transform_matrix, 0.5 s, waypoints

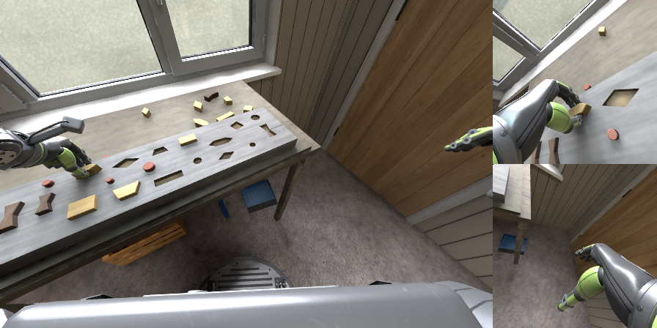R 277 -471 160, 1 0 -100, 99 -16 1, 96, tips 15 -12 123, 21 106 124, 4 106 125, -13 107 122, -28 104 102. L 377 420 72, 2 2 -100, -84 -54 -3, 15, tips 13 -31 124, 24 -60 125, 7 -62 125, -10 -43 56, -22 -42 51. Base. Head -2 51. Camera 93 -5 424, 63 -2 -78, -4 -100 0
right matrix: 0.163 0.987 0.011 0.277 0.987 -0.163 0.004 -0.471 0.006 0.010 -1.000 0.160; gripper: 0.096; thumb: 0.015 -0.012 0.123; index: 0.021 0.106 0.124; middle: 0.004 0.106 0.125; ring: -0.013 0.107 0.122; little: -0.028 0.104 0.102
left matrix: 0.541 -0.841 0.020 0.377 -0.841 -0.541 0.017 0.420 -0.004 -0.026 -1.000 0.072; gripper: 0.015; thumb: 0.013 -0.031 0.124; index: 0.024 -0.060 0.125; middle: 0.007 -0.062 0.125; ring: -0.010 -0.043 0.056; little: -0.022 -0.042 0.051
base: 0.000 0.000 0.000
head: -0.041 0.893

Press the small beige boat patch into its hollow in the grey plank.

right matrix: 0.163 0.987 0.010 0.278 0.987 -0.163 0.004 -0.470 0.005 0.009 -1.000 0.161
left matrix: 0.541 -0.841 0.010 0.376 -0.841 -0.540 0.018 0.421 -0.010 -0.018 -1.000 0.078; gripper: 0.001; thumb: 0.018 -0.061 0.112; index: 0.021 -0.046 0.120; middle: 0.006 -0.048 0.119; ring: -0.010 -0.042 0.056
